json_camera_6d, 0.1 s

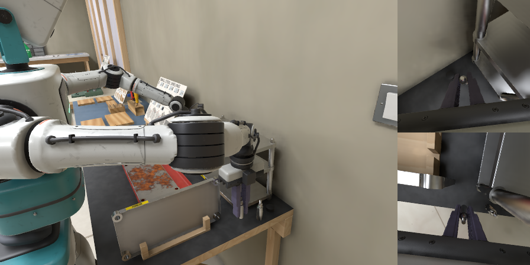R 130 242 740, 5 92 38, 88 -22 42, 18. L 44 73 1147, 54 76 35, 5 38 -92, 18. Base. Camera 582, -5 -92 -38
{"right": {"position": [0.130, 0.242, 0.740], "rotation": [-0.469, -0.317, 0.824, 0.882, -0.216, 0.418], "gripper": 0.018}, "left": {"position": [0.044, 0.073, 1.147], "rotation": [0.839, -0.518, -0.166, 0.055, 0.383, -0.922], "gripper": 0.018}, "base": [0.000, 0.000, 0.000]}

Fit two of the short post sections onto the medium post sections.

{"right": {"position": [0.129, 0.238, 0.736], "rotation": [-0.468, -0.317, 0.825, 0.882, -0.217, 0.418], "gripper": 0.000}, "left": {"position": [0.044, 0.066, 1.144], "rotation": [0.839, -0.519, -0.166, 0.055, 0.383, -0.922], "gripper": 0.000}, "base": [0.000, 0.000, 0.000]}
